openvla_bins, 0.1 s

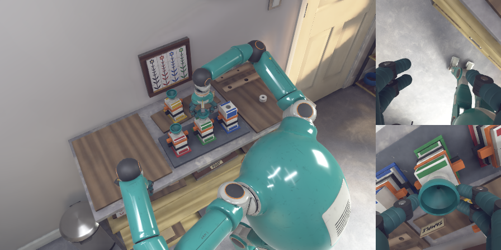R 68 -56 1264, 7 53 84, -100 9 3, 44, tips 0 -31 145, 12 31 147, -12 30 147. L -155 281 1002, 8 64 77, 40 -73 56, 70, tips 0 45 145, 12 -43 147, -12 -43 147. Base. Camera 1117, -8 -64 -77

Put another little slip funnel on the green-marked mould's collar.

128 128 129 128 128 128 60 128 128 128 128 128 128 128 128 128 128 128 128 128 128 128 143 128 128 128 128 128 128 128 128 128 128 128 128
